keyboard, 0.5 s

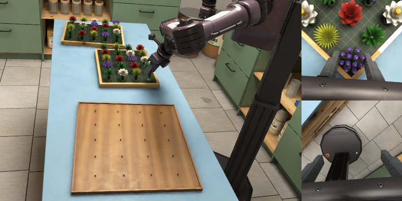R 353 575 1515, 0 100 0, 42 0 91, 110. L 100 709 1249, -33 91 26, 62 0 78, 45. Base. Camera 780, 8 57 82, 99 -14 0

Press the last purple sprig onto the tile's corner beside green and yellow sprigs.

R> d2 r1 L> d1 f31 s1 x13
